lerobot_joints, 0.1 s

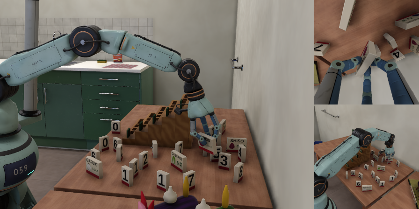R joints -21 52 53 -4 50 -30, 682 257 946, 29 10 -95, 58 77 26, 16, tips 0 -21 147, 11 7 146, -11 8 146. Torso joints 275. Base. Camera 975 -801 1333, -41 88 -24, 91 42 0
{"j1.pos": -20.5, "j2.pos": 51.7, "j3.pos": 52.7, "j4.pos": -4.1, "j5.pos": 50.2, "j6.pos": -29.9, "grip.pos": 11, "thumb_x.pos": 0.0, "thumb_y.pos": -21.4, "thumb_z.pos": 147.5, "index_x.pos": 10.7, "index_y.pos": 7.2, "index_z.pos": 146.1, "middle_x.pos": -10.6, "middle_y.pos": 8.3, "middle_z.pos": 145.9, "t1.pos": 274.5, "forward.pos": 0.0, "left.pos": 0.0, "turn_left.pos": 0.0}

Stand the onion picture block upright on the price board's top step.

{"j1.pos": -21.9, "j2.pos": 45.2, "j3.pos": 57.5, "j4.pos": -7.3, "j5.pos": 53.4, "j6.pos": -18.4, "grip.pos": 1, "thumb_x.pos": 0.0, "thumb_y.pos": -12.7, "thumb_z.pos": 144.2, "index_x.pos": 10.9, "index_y.pos": 6.0, "index_z.pos": 146.1, "middle_x.pos": -6.8, "middle_y.pos": 0.9, "middle_z.pos": 142.8, "t1.pos": 274.5, "forward.pos": 0.0, "left.pos": 0.0, "turn_left.pos": 0.0}
